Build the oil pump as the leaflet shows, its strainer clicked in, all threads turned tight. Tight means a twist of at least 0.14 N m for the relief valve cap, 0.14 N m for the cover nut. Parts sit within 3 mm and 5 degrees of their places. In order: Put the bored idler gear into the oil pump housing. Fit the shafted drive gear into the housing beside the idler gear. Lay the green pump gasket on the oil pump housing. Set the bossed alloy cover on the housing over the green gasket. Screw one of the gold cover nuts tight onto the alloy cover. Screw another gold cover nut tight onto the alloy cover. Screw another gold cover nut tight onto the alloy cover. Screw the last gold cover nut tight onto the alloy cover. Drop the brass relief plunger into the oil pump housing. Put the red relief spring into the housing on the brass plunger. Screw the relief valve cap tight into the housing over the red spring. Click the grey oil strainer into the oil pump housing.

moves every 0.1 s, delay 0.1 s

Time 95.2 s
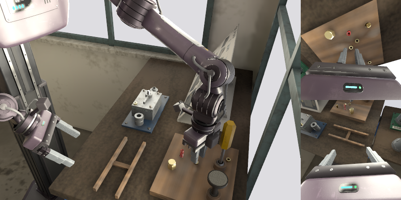C537 R447634370568573506509500400098e351548316 L536650375500600500574500567024e490551425

Le499501501
Le499500500
Le499500500
Le499500501
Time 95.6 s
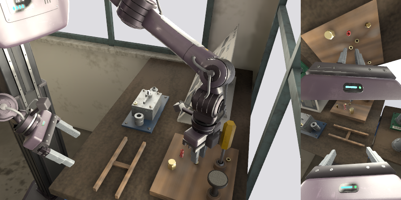C537 R447634370568573506509500400098e351548316 L536650375500600500574500567024e490551425

Le500500501
Le500501501
Le499501501
Le499500501
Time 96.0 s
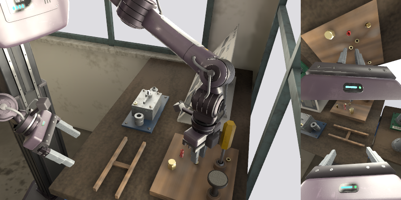C537 R447634370568573506509500400098e351548316 L536650375500600500574500567024e490551425

Le499500501
Le499500501
Le500500501
Le500501501
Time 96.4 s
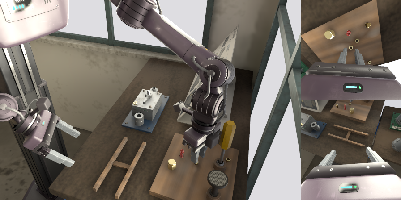C537 R447634370568573506509500400098e351548316 L536650375500600500574500567024e490551425

Le499501501
Le499500500
hold
hold
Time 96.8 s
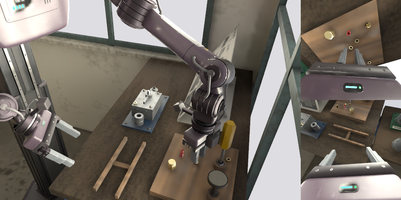C537 R447634370568573506509500400098e351548316 L536650375500600500574500567024e490551425

L496505504
L496512505
L497514505
L498510503e503509508
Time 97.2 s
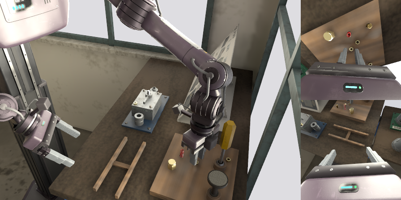C537 R447634370568573506509500400098e351548316 L536654375500600500574500567024e490553426

L498505504e503507507
L498500503
hold
L497498502500500500494
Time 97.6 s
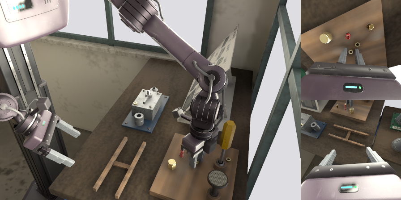C537 R447634370568573506509500400098e351548316 L536656375499600500574500567025e491555428

hold
hold
L499498503500500499494
hold
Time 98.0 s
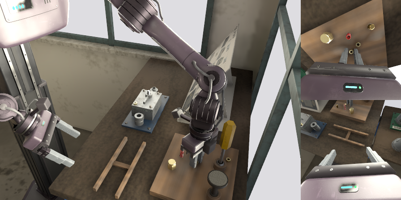C537 R447634370568573506509500400098e351548316 L536656375499600500574500567019e491555428

L498498503500499500495
hold
L498499503499500500496
hold
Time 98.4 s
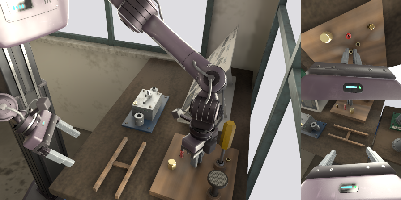C537 R447634370568573506509500400098e351548316 L536656375500600501573500568012e490555428

hold
hold
hold
L498490503e506503508
L498481504e512507518
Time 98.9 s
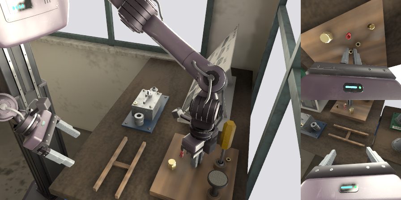C537 R447634370568573506509500400098e351548316 L536656375500600500574500568012e491555428

L496476511500499500500e518509528
L493476518500498501500
L489481528500497501500
L486488536500495500500
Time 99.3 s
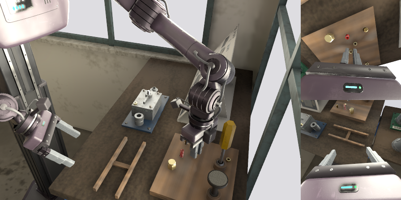C537 R447634370568573506509500400098e351548316 L535647379500600500573500569012e498560441

L485492542499494500500e516505550
L484494546500493500500e520490553
L481495550500493501500e516488552
L481494551500493501500e510487552
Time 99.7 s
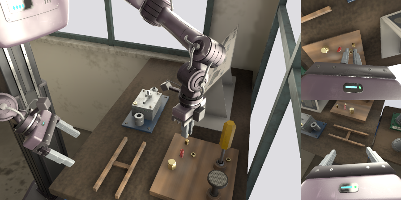C537 R447634370568573506509500400098e351548316 L529643397501600500566499575012e505563465

L482493550500492501500e508480549
L482494549500492501500e505477547
L482494549500493501500e502474545
L482494550500493501500e499471544
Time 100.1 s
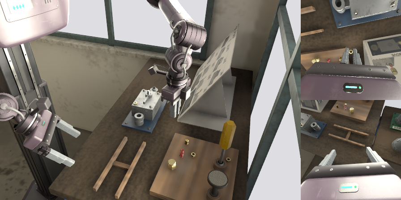C537 R447634370568573506509500400098e351548316 L519641422501600500555499583012e509552494

L482493549500493501500e493476544
L482494549500493500500e486482544
L483495547500493500500
L485499542500494500500
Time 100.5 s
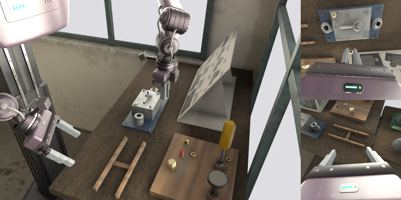C537 R447634370568573506509500400098e351548316 L512638441500600500547500588012e505544510

L488504531500495500500
L494509516
L498511505
hold
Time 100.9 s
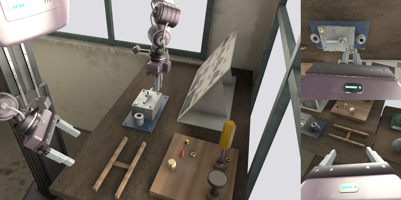C537 R447634370568573506509500400098e352548316 L508641455500600500540500591012e499540521

L500501499500500500500
hold
hold
L499500500
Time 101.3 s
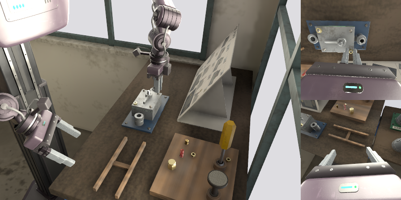C537 R447634370568573506509500400098e352548316 L508642455500600500541500591012e499540521

L499502499
L500504499
L500505500
L499505500
